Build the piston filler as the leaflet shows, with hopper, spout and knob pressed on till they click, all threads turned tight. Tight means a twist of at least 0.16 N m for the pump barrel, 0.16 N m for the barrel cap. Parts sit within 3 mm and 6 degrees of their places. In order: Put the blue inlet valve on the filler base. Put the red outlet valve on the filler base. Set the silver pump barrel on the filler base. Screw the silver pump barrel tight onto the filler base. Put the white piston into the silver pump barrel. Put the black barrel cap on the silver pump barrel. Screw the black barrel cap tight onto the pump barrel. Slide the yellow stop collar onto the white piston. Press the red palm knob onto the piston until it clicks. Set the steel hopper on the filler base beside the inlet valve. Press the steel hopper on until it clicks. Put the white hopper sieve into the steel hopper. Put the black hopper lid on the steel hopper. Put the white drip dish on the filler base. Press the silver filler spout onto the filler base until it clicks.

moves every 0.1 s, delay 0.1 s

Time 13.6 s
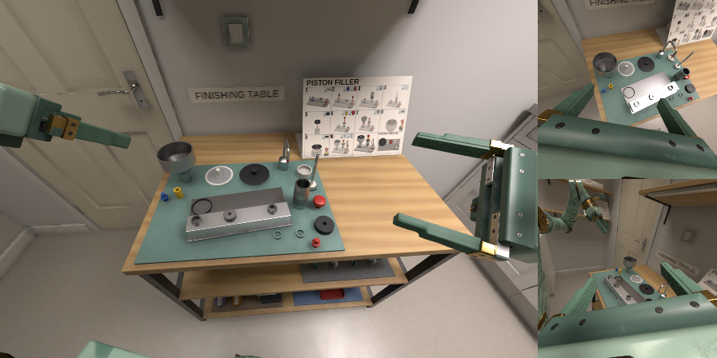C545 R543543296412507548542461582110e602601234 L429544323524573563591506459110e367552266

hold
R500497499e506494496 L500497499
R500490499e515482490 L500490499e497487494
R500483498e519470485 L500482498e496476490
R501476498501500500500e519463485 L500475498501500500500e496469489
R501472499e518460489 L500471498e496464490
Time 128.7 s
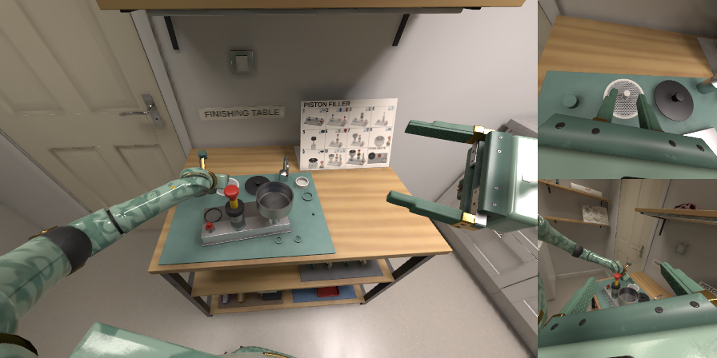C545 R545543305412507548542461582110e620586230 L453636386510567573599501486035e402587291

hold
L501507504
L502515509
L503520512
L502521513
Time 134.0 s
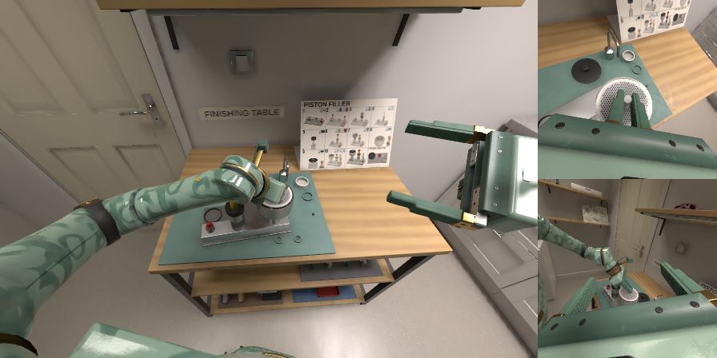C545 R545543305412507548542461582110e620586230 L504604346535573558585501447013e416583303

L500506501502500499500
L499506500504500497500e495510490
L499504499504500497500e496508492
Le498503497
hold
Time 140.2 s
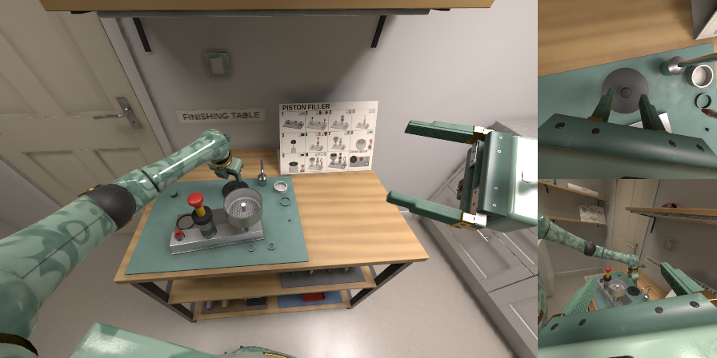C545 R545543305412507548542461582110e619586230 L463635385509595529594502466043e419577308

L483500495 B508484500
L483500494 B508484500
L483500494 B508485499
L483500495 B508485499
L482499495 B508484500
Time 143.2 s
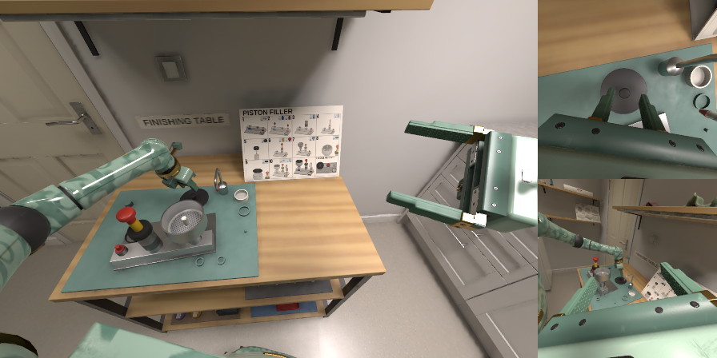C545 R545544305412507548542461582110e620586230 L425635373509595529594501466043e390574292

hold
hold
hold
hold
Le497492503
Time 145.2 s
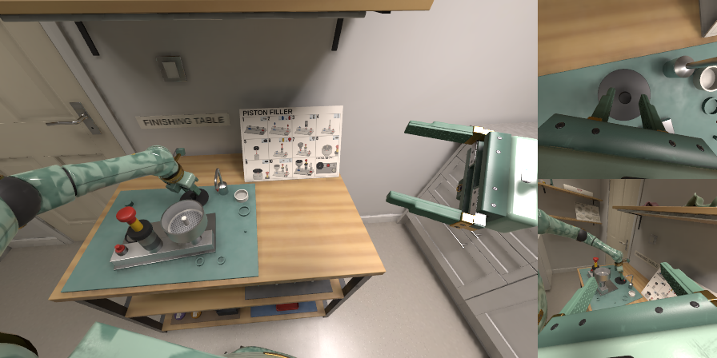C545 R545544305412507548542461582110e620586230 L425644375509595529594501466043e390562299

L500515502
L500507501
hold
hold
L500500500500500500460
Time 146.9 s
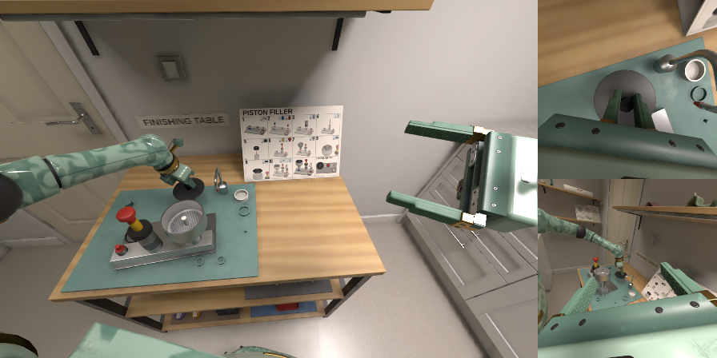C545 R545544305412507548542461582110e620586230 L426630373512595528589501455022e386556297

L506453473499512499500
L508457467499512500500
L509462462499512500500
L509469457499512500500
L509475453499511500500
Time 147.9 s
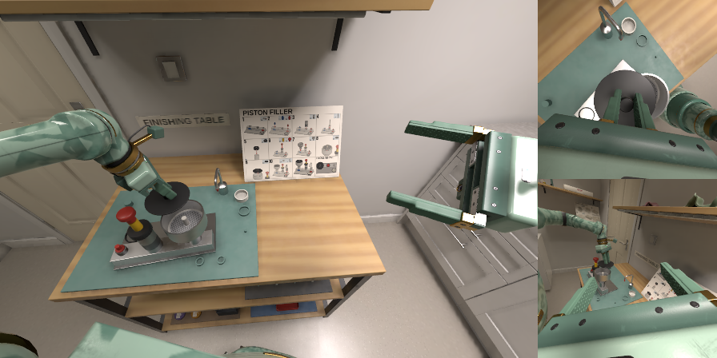C545 R545544305412507548542461582110e620586230 L435598332522595520564501423022e368541274

L505512478499506499500
L502508489
hold
hold
hold
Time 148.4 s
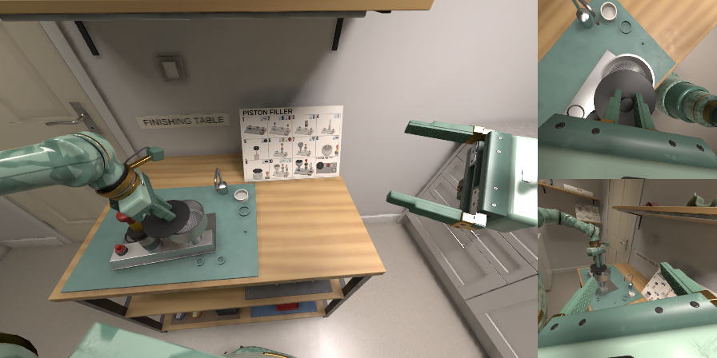C545 R545544305412507548542461582110e620586230 L437602322525595517557500418022e366541269

L505500504499500501500
L509500507498501503500
L510500508498501503500
L509500506499500502500
L507501504500500502500
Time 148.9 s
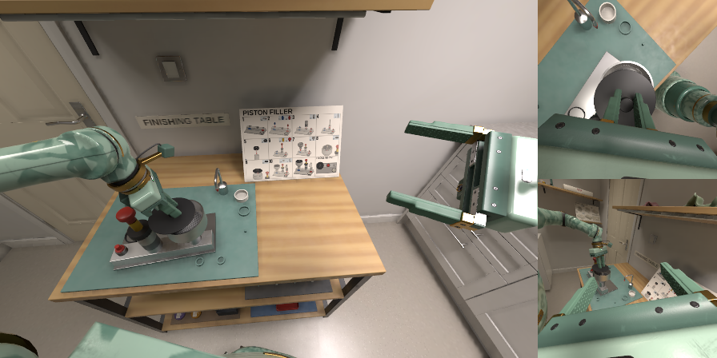C546 R545544305412507548542461582110e620586230 L440602325522597515556500417022e368543274

L505502503500500502500
L504502503499500501500
L504502503
L503502502499500501500
L502503501
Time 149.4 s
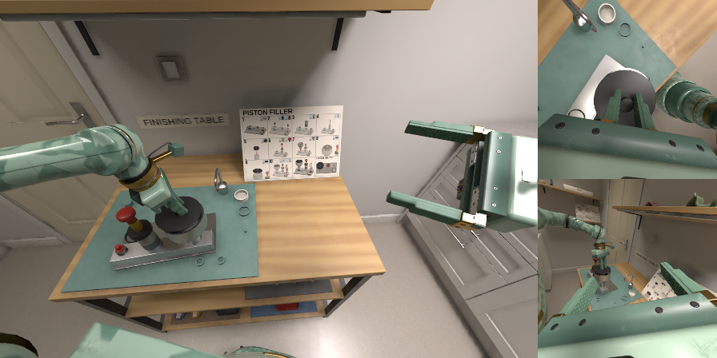C545 R545544305412507548542461582110e620586230 L443604327520597514556500417022e371544280

L501504500
L500505500
L501504501
L502503501
L501503501502500498500
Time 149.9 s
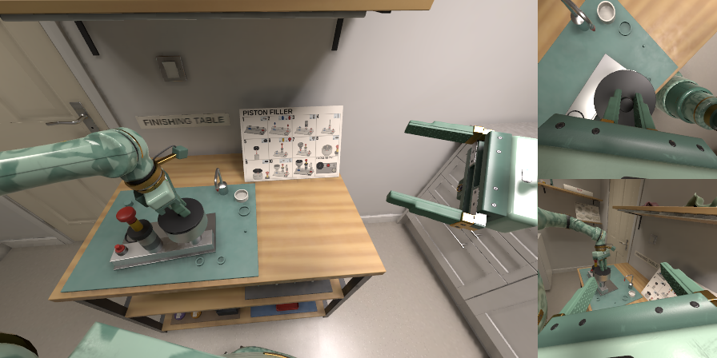C545 R545544305412507548542461582110e620586230 L443606327519597513556500417022e372545281

L500503500503500497500
L499502499503500496500
L499502499502500497500
hold
hold
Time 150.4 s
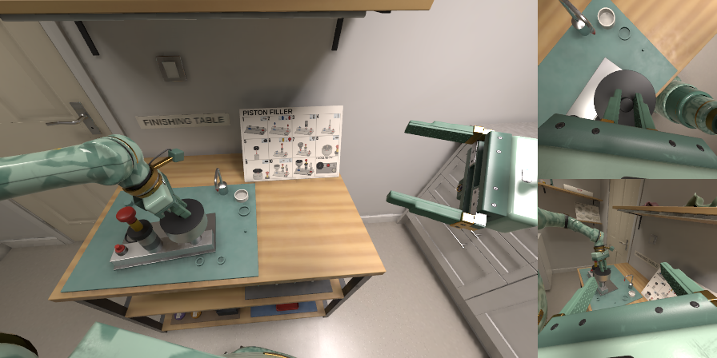C545 R545544305412507548542461582110e620586230 L443607327524596517556501417022e370545278

hold
L500501499500500500516
hold
hold
hold
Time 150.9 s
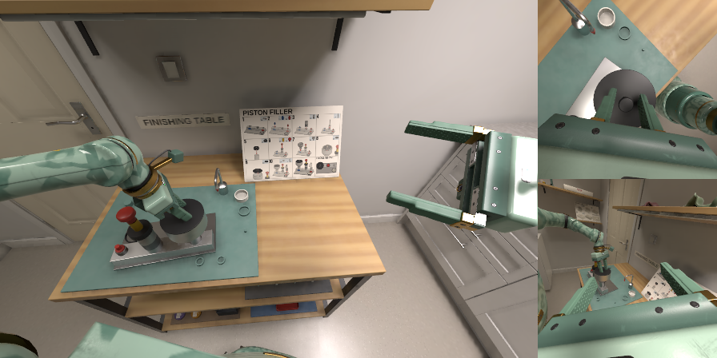C545 R545544305412507548542461582110e620586230 L443608327524596517556501417038e370545278

L499493499
L497481498
L497471499500499500500
L499465504500496500500
L507472514501491499500e507493513
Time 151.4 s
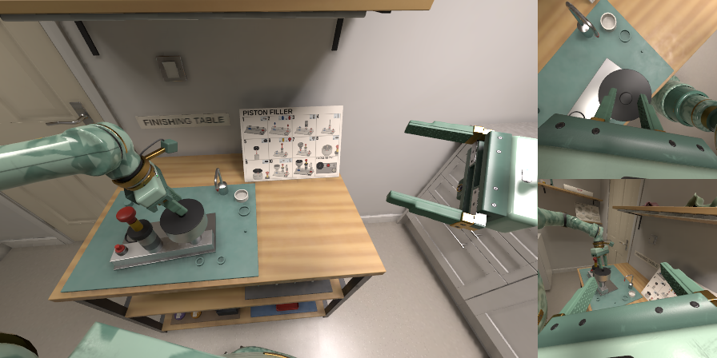C545 R545543305412507548542461582110e620586230 L442599327524595518558501418038e369543277

L518487527501485498500
L524500536502482498500
L526507537502481498500
L525510536502480498500
L524513536503480498500
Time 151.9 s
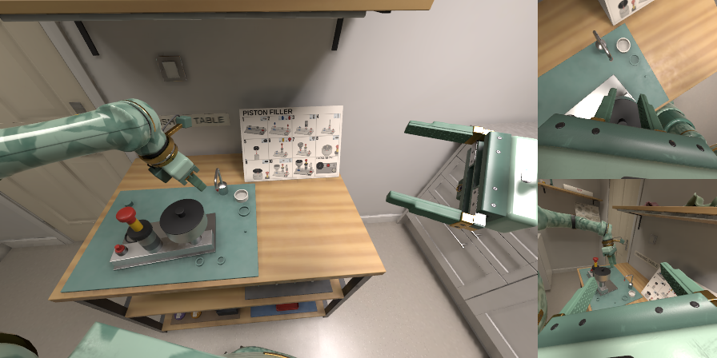C546 R545544305413507548542461582110e620586230 L452595343520594527579501438038e377544290

L523516535503480499504
L522519534503480499500
L521523533504480499511
L520526530504480499500
L518530527504481499507
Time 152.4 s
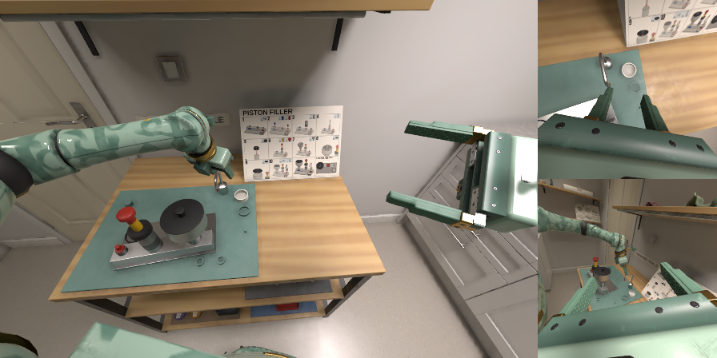C545 R545544305413507548542461582110e620586230 L464605361510592537596501471049e393550305

L515534524504481499500
L512538520504480499507
L509540517504480500500
L506541513504481500507
L504541508503481500500e527519504
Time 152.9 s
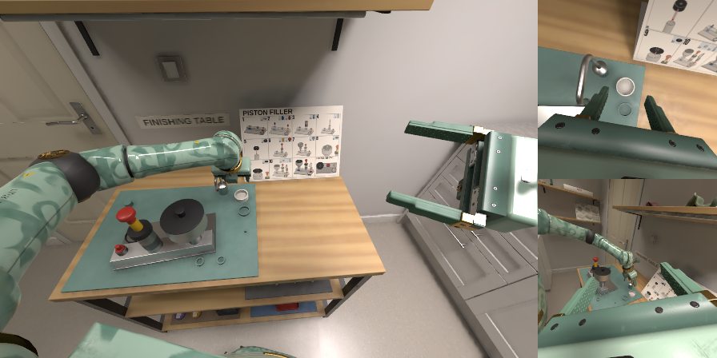C545 R545544305413507548542461582110e620586230 L471624373496590544600501506070e410560312

L501537504503484501500
L500528501502488501500
L499517499502493500500
L499507499501497500500
L499502499500499500503
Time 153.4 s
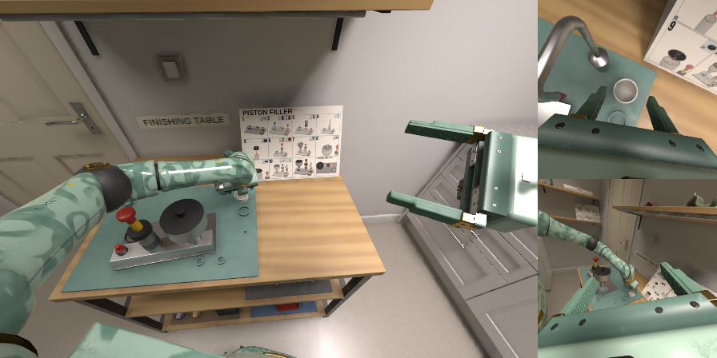C545 R545543305412507548542461582110e620586230 L471638374486588545596501528070e420568313

L500500500
hold
hold
hold
L499507503
L498515506501500500500
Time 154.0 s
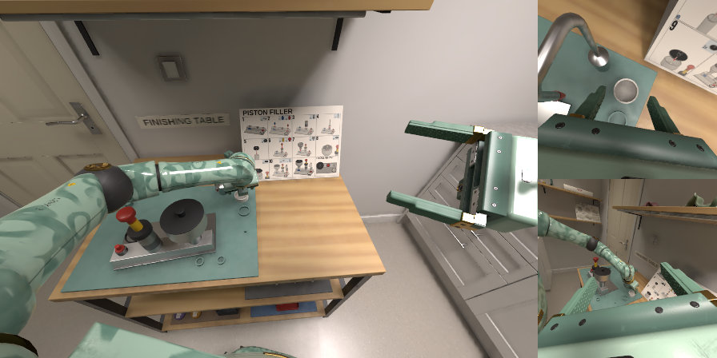C545 R545543305412507548542461582110e620586230 L471639375486588545596501528073e421568313

L497520508
L497522509
L497519508
L498513505
L499506502501500500500
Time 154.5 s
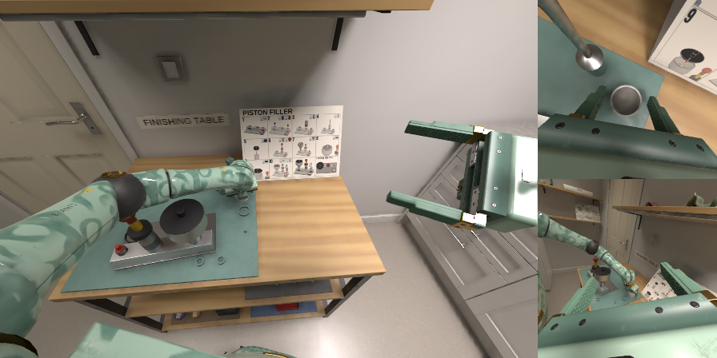C545 R545544305412507548542461582110e620586230 L470649379485588546596501528073e425573312

hold
hold
L500500500500500500460
L500500500500500500460
L500500500500500500460
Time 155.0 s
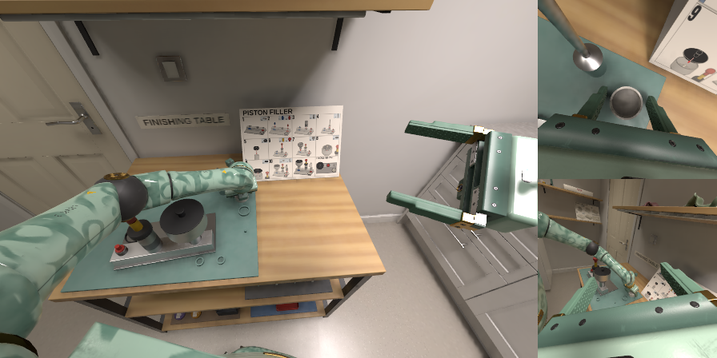C545 R545544305412507548542461582110e620586230 L470650379485588546596501529054e426573312

L500499500500500500490
L500499500500500500490
L500499500500500500490
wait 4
L500488498500501500500
L500474496500502500500
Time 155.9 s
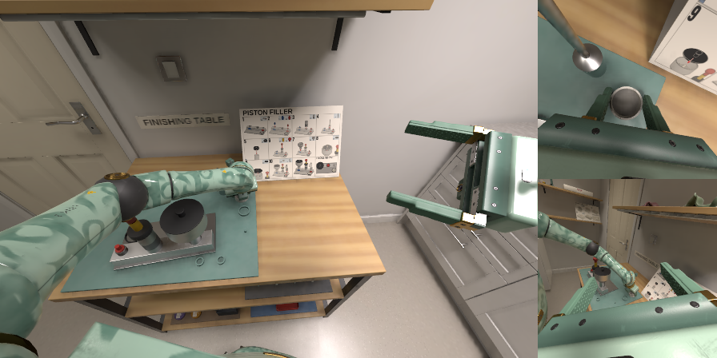C545 R545544305412507548542461582110e620586230 L470650379485588546596501528053e426573312

L500460492500503500500
L499452488500505500500
L496447485500506500500
L492447484499505500500
L488448482499505500500e472471498
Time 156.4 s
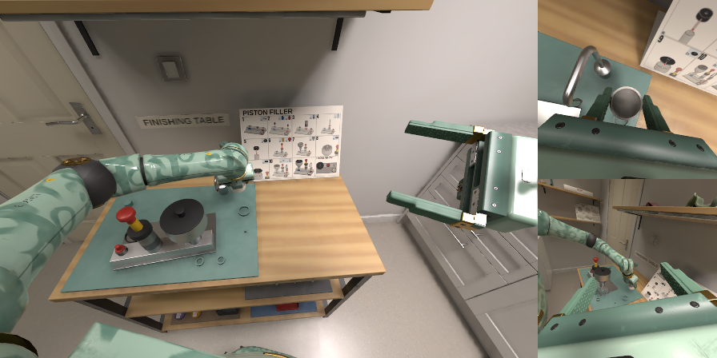C545 R545544305412507548542461582110e620586230 L469627374490587548598500520053e415564313

L484449481499506501500
L478452479499506501500
L474455478499505500500
L469459477499505500500
L466463476499506500500
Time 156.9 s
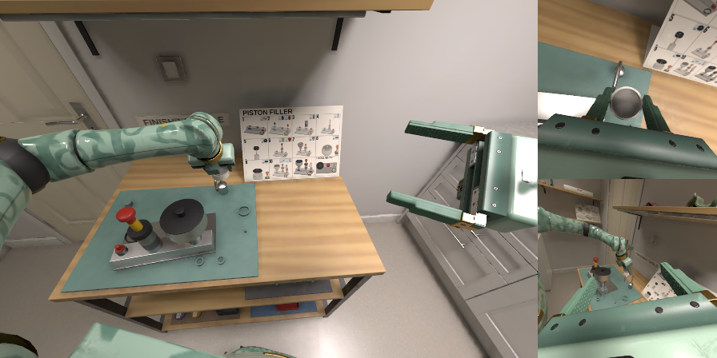C545 R545543305412507548542461582110e620586230 L459601363494587548599501510053e398551308

L462468475499506500500
L458472474500506501500
L454479474500506501500
L452484475499505500500
L450492476499505500500
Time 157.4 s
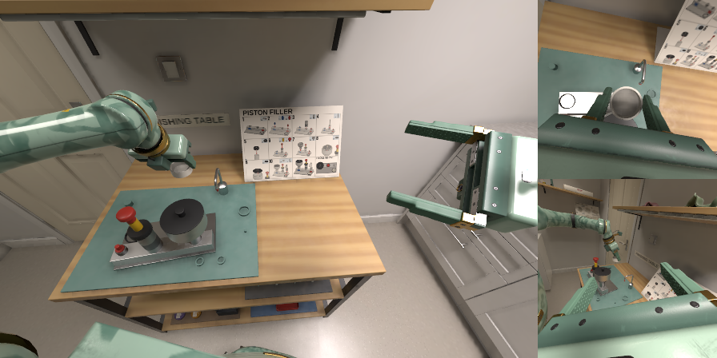C545 R545543305412507548542461582110e620586230 L437587350499587549600501499053e377542289

L450498477500506500500
L449506478500506500500
L450512480500506500500
L452520483500505500500
L455527486500505500500e494494457
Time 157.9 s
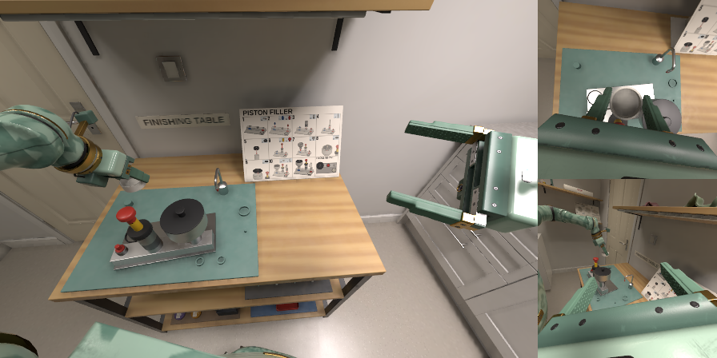C545 R545543305412507548542461582110e620586230 L411589339505588548599501488053e363537259

L459534489500506500500e497498468
L464539492500506500500
L469545495500505501500
L474549498500505501500
L481552501500506500500
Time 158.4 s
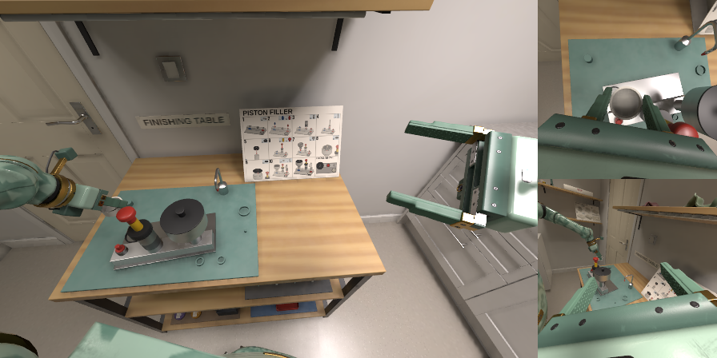C545 R545543305412507548542461582110e620586230 L391610334509588547598501478053e362535245

L487553504501506500500
L493552506501505501500
L497548507500505501500
L500538506500504500500
L501527505500503500500
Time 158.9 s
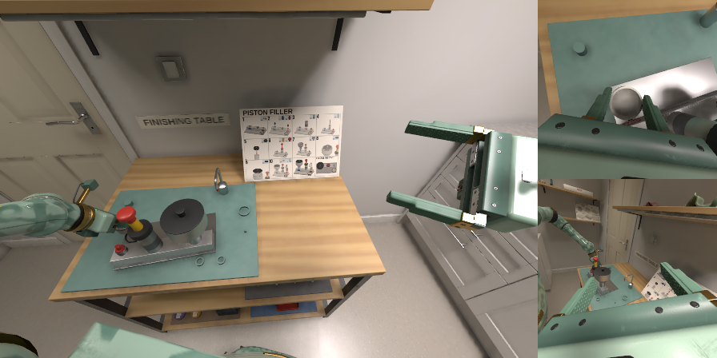C545 R545544305413507548542461582110e620586230 L386637336514588545595501468053e363540257

L502513503
L501504500
hold
hold
L501503499
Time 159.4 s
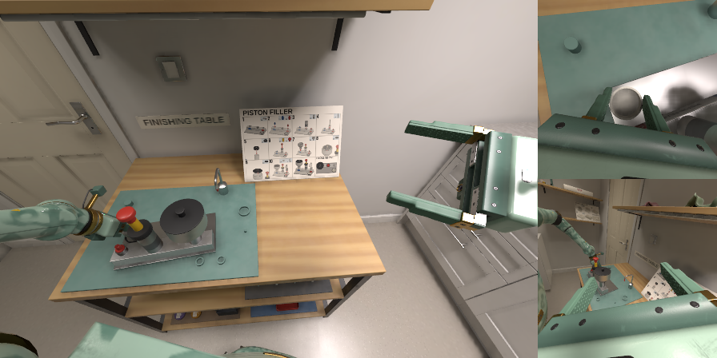C545 R545543305412507548542461582110e620586230 L386642337515588545594501467053e364543263

L502507497499500500500
L502508497
L501508498
L501508499
L500508500
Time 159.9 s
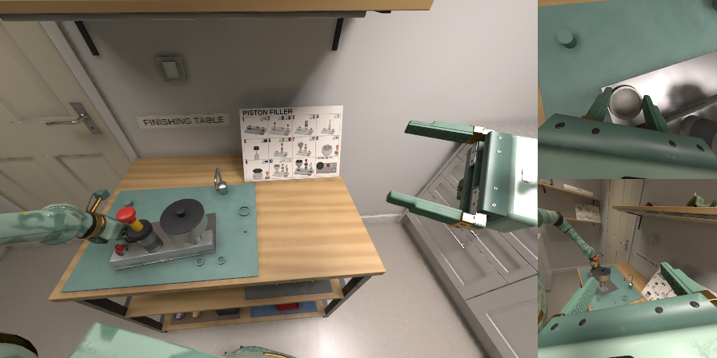C545 R545544305412507548542461582110e620586230 L387646336515588545594501466053e365544264

L500506500
L500504500
hold
hold
hold
L500502500499500500517
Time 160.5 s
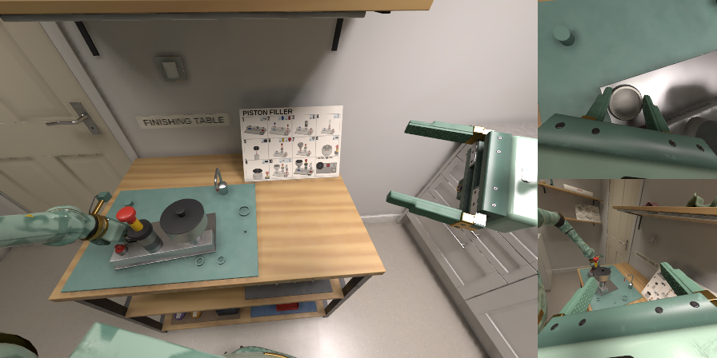C545 R545544305412507548542461582110e620586230 L387648336515588545594501467053e365545266

hold
hold
hold
L499493497
L498482494501500500500
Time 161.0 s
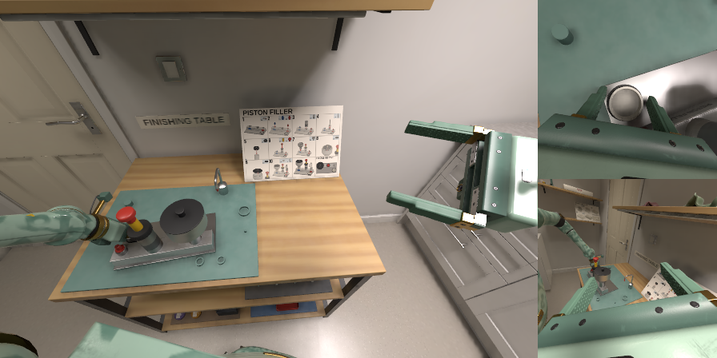C545 R545544305412507548542461582110e620586230 L387649336515589544594501467070e366545266

L497470491500500500500
L498461490499499501500
L503457495495496501500e494489476
L511455504490491502500
L520457513486489503500
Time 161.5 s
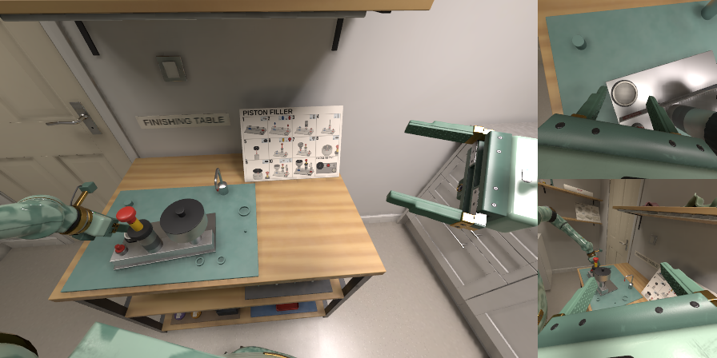C545 R545543305412507548542461582110e620586231 L386632333513590542595501469070e363539255

L528462520485488504500
L535470525485488503500
L539477527485488502500
L541482529485487501497e526507562
L543486530485487501500e534502565
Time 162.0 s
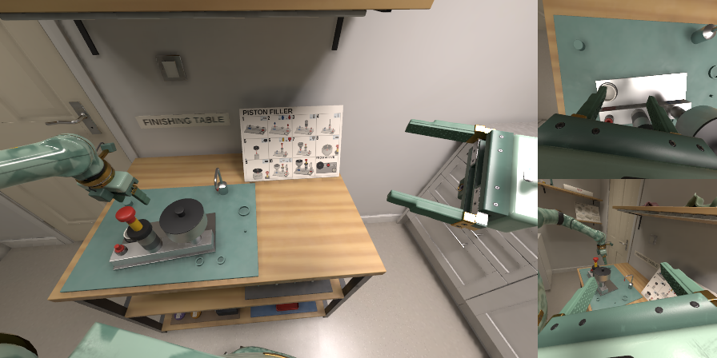C545 R545543305413507548542461582110e620585230 L401614343501598520600501490070e367542271

L544488532487490501493
L545492532490493500500
L544495533495495500493
L544498533498498500500
L544500534500500500493
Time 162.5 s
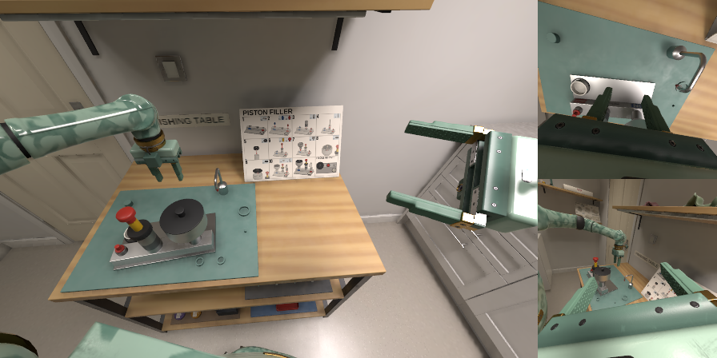C546 R545543305413507548542461582110e620586230 L424609360499600499600501508052e387543300

L544503535
L542508534501500500493
L540514532
L532517525502500500496
L521517517
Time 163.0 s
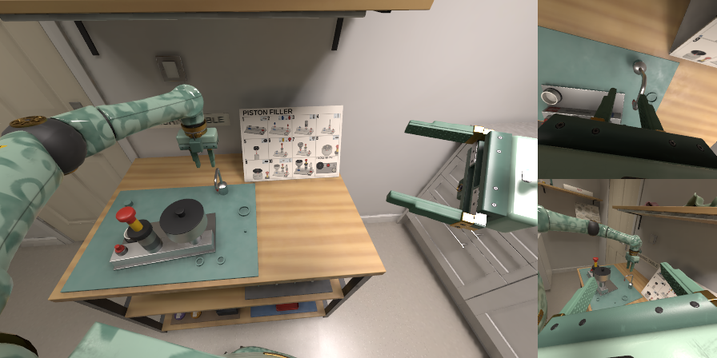C545 R545543305413507548542461582110e620586230 L447612379499600498600502508038e414547316

L510513509
L503507504
hold
hold
hold
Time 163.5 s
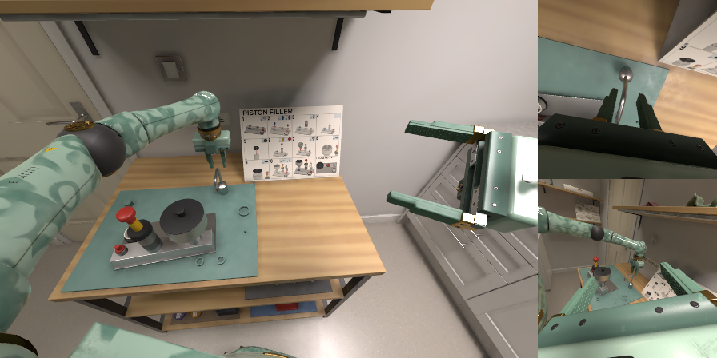C545 R545543305412507548542461582110e620586230 L453617383499600499600501508034e424550319

L498510500
L498520501
L498528501500501500500
L498530501
L498529500
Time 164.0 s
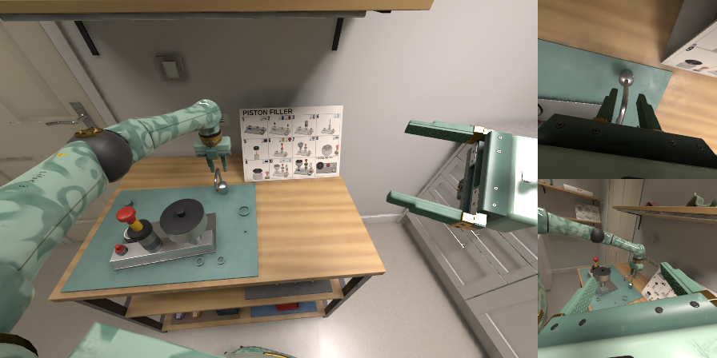C545 R545543305412507548542461582110e620586230 L452625384499600499600501507034e426554319

L498525500
L499519500
L500513500
L499506500
hold
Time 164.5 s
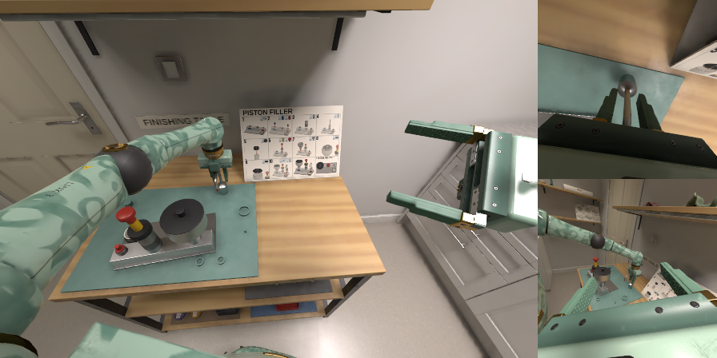C545 R545543305412507548542461582110e620586230 L451637384499600499600501507034e432561318

hold
L500500500501500500466
hold
L500500500500500500500
hold
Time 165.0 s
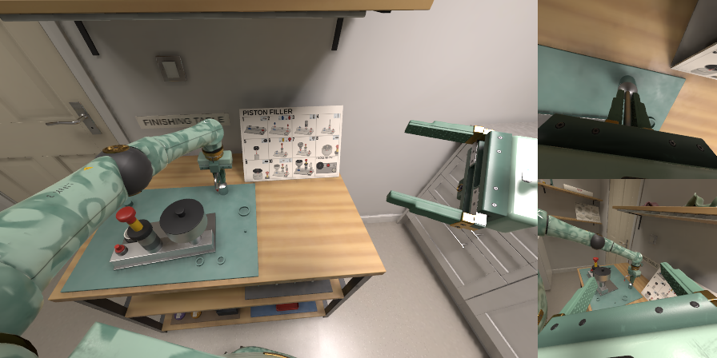C545 R545543305412507548542461582110e620586230 L451638384499600500600501507010e432561318

hold
hold
L500487499e491490502
L499475498500498500500
L496474493500492500500
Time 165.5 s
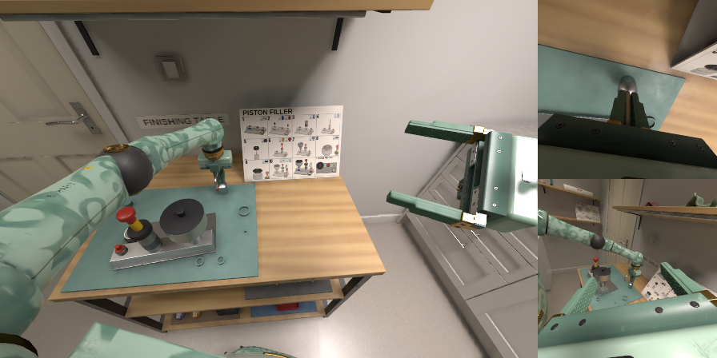C546 R545544305412507548542461582110e620586230 L451636384499600500600501507010e431560318

L494481487500485500500
L491487483499481500500
L490490482499480500500
L490491483499480499500
L490490483500480499500
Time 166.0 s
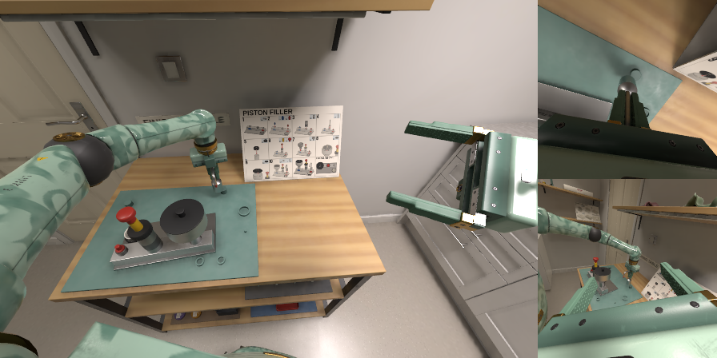C546 R545544305412507548542461582110e620586230 L448627378498600500595502533010e416554316

L490490483500480500500
L489491484499481500500e480488493
L488491485499481500500
L488491485499480500500
L488491485500480500500
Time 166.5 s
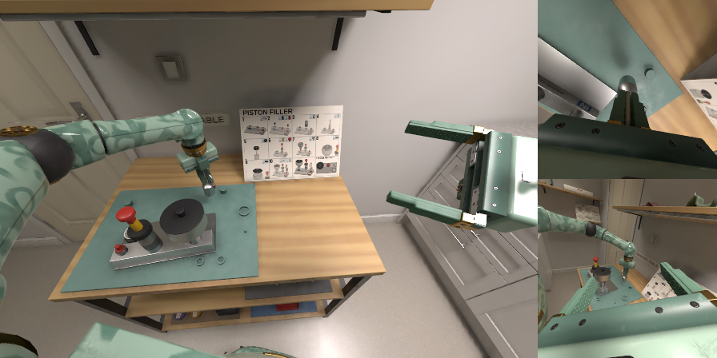C546 R545543305412507548542461582110e620586230 L442623370498600500577501564010e404548312

L487491485500480500500
L486492485499480500500
L486492486499481500500
L486493487500481500500
L486493487500481500500
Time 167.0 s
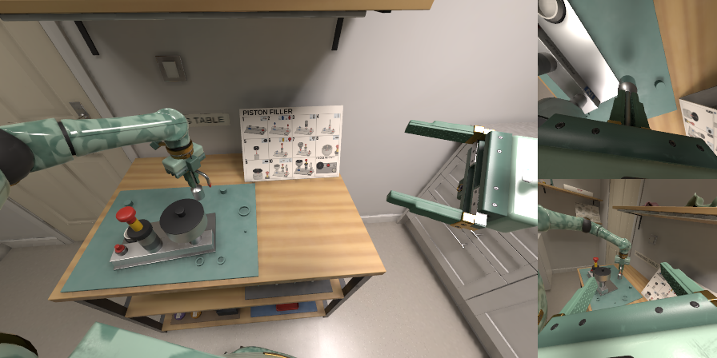C545 R545543305412507548542461582110e620586230 L436619362498600500549501587010e394544306

L485493487499480500500
L484493488499480500500
L484494488500481500500
L484494488500481500500
L484494488500481500500
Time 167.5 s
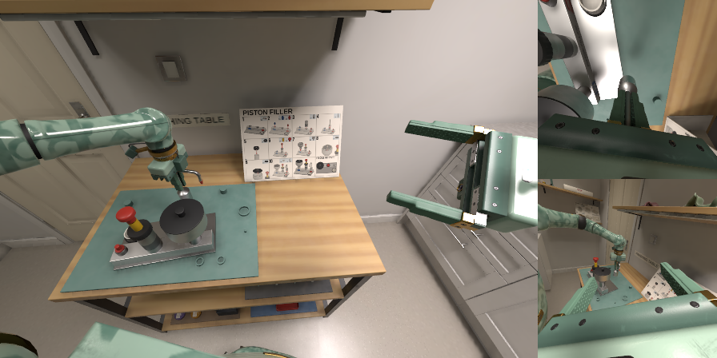C546 R545543305412507548542461582110e620586230 L428615355498600500514500599010e386542300

L484495488500481500500
L484496489500481500500
L483496489500480500500
L483496489500480500500
L483496488500481500500
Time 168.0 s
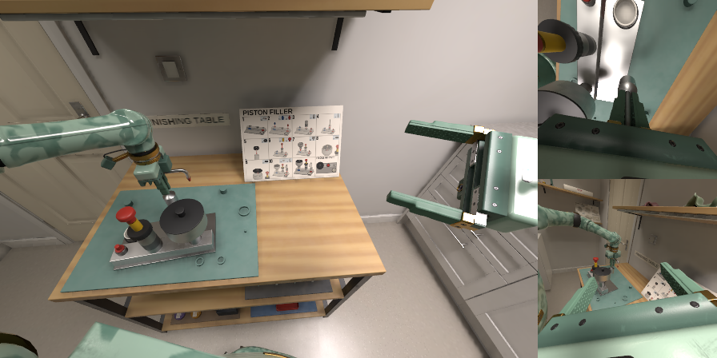C545 R545543305412507548542461582110e620586230 L419613349498600500478499598010e379540292

L483497488500481500500
L484498488500481500500
L484498488500481500500
L484498487499480500500
L484498486499480500500
